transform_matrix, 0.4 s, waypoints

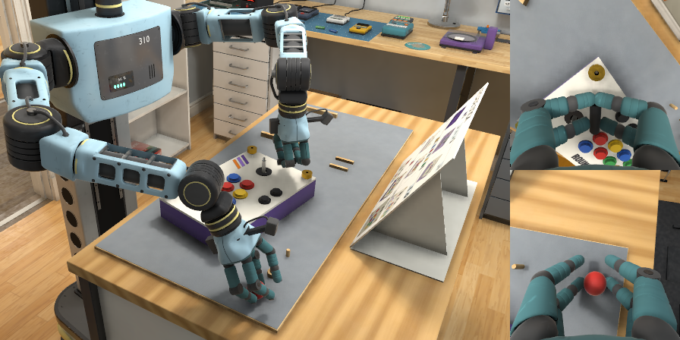R 695 -204 39, 49 18 -85, 35 -94 0, 27, tips 18 -22 131, 19 21 131, -19 22 131, -19 -22 131. L 544 87 97, 3 4 -100, 78 -63 0, 0, tips 18 6 108, 19 -7 108, -19 -13 108, -19 13 108. Base. Camera 1082 -743 679, -52 68 -52, 78 63 3
right matrix: 0.800 0.350 0.488 0.695 0.298 -0.937 0.183 -0.204 0.521 -0.001 -0.853 0.039; gripper: 0.027; thumb: 0.018 -0.022 0.131; index: 0.019 0.021 0.131; middle: -0.019 0.022 0.131; ring: -0.019 -0.022 0.131
left matrix: 0.629 0.777 0.030 0.544 0.776 -0.629 0.037 0.087 0.048 0.000 -0.999 0.097; gripper: 0.000; thumb: 0.018 0.006 0.108; index: 0.019 -0.007 0.108; middle: -0.019 -0.013 0.108; ring: -0.019 0.013 0.108
base: 0.000 0.000 0.000

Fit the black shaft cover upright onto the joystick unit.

right matrix: 0.800 0.350 0.488 0.695 0.298 -0.937 0.183 -0.204 0.521 -0.001 -0.854 0.039; gripper: 0.028; index: 0.019 0.022 0.132; middle: -0.019 0.006 0.126; ring: -0.019 -0.005 0.126
left matrix: 0.786 0.616 0.059 0.542 0.614 -0.788 0.046 0.084 0.075 0.000 -0.997 0.111; thumb: 0.018 0.004 0.107; index: 0.019 -0.004 0.106; middle: -0.019 -0.010 0.106; ring: -0.019 0.010 0.106
